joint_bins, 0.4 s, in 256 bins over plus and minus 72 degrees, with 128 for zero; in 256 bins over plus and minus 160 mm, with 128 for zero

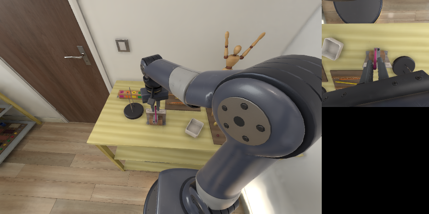R joints -33 16 89 0 75 -164, 385 211 212, 0 -1 -100, -29 96 0, 14. Torso joints 441. Base. Head 4 50. Camera 17 159 662, 64 4 -76, 7 -100 0

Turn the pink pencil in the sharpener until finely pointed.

128 128 128 128 128 126 0 128 128 128 128 128 128
